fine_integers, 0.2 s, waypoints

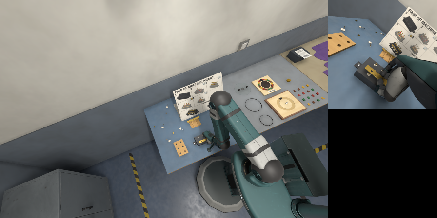R 198 -284 46, 9 3 -100, 25 -97 0, 4, tips 18 33 107, 18 59 108, 6 45 64. Base. Camera 409 46 1205, 6 -50 -87, -98 12 -13
19752,-28380,4640,-30974,-4012,-1508,392,1843,3277,10652,1831,5886,10839,612,4451,6376,0,0,0

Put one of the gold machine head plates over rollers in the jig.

19731,-28437,4630,-31218,-4623,-1261,0,1861,3654,10460,1947,5442,10589,613,4453,6367,1,0,1
